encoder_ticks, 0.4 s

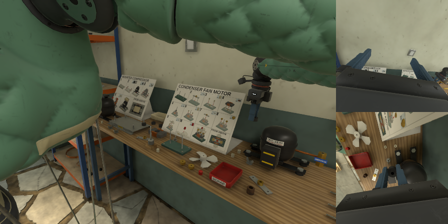R joints 37 73 -47 115 -103 84 -41, 630 -475 198, 1 8 -100, 97 -23 0, 23. L joints 17 55 21 142 -117 61 24, 592 362 673, 91 -41 -7, -41 -91 2, 110. Torso joints 822. Base. Camera -181 -523 459, 83 46 -31, 48 -87 0
2472,2882,1509,3356,877,3007,1587,23,2243,2677,2289,3669,721,2739,2316,110,822,0,0,2048

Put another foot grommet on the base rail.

2474,2879,1508,3357,874,3010,1589,17,2240,2675,2292,3666,724,2737,2312,110,822,21,76,2046
